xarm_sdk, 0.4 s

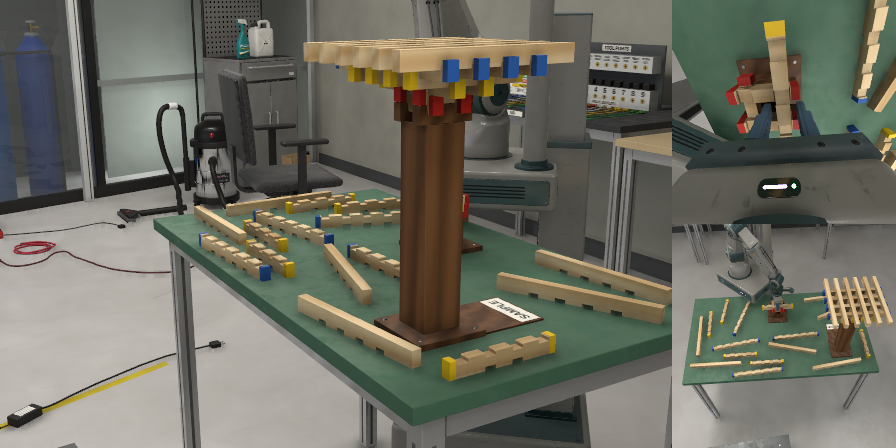R 130 395 902, 0 1 -100, 73 68 0, 35. Base. Camera -80 2083 1293, 23 -94 -26, -97 -24 -1
arm.set_servo_cartesian([129.5, 394.5, 902.1, 179.9, -0.5, 132.8])
arm.set_gripper_position(269)
base.move(0.0, 0.0, 0.0)

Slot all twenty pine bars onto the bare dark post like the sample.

arm.set_servo_cartesian([129.0, 393.8, 909.1, 179.7, -0.6, 132.8])
arm.set_gripper_position(310)
